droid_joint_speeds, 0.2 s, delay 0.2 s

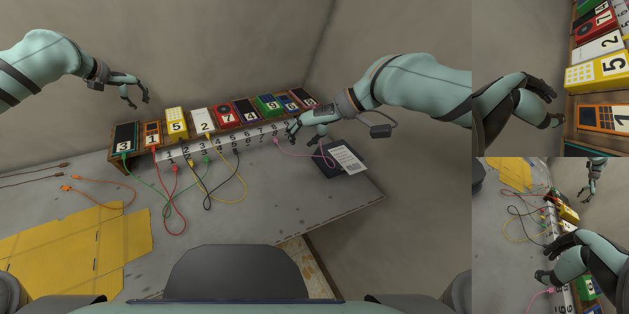R joints 72 83 -54 123 128 -67 0, 406 -177 219, 0 0 -100, 30 95 0, 29, tips 13 18 104, 20 59 105, 6 60 105. L joints 71 76 -54 87 115 -70 14, 578 320 218, 0 0 -100, -85 52 0, 29, tips 12 -19 104, 20 -60 105, 5 -60 105. Torso joints 267. Base. Head 0 48. Camera 123 0 535, 59 0 -81, 0 -100 0

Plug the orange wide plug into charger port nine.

[0.00, 0.00, 0.00, 0.00, 0.00, 0.00, 0.00, 0.64, 0.000, 0.000, 0.000, 0.000, 0.000, 0.000, 0.000, 0.000, 0.000, 0.00, 0.00, 0.00, 0.00, 0.00, 0.00, 0.00, 0.64, 0.000, 0.000, 0.000, 0.000, 0.000, 0.000, 0.000, 0.000, 0.000, 0.000, 0.007, 0.044, 0.58, 0.00, 0.00]
